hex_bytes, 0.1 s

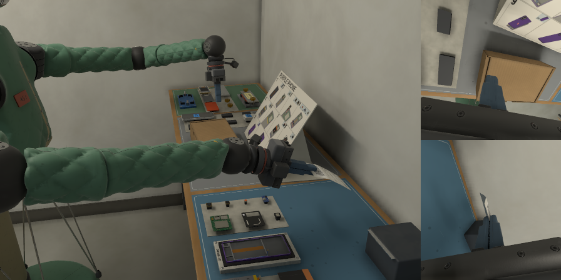R 232 470 841, 95 29 14, 29 -96 4, 0. L 14 489 1485, 4 98 -20, 19 -21 -96, 0. Base. Camera 650, -2 41 91, 100 4 0

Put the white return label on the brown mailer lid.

9207D17998068117FAFF3800800800800800800FFF800800800
